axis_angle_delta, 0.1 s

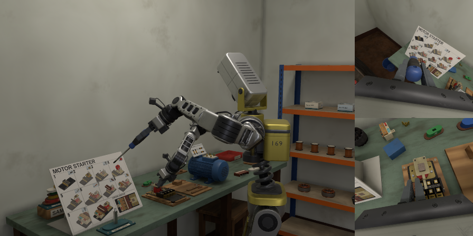R 507 -139 83, 54 -34 -77, -52 -85 1, 8. L 483 290 424, 79 0 -61, 0 -100 0, 32. Base. Camera 59 1747 717, 18 -97 -14, -98 -18 0

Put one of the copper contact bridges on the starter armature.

right position: 0.2 0.3 -0.8; rotation: 0.00 0.00 1.00 0.5; gripper: 0.0
left position: 0.0 0.0 0.0; rotation: -0.13 -0.98 -0.12 0.1; gripper: 2.3
base: 0.0 0.0 0.0
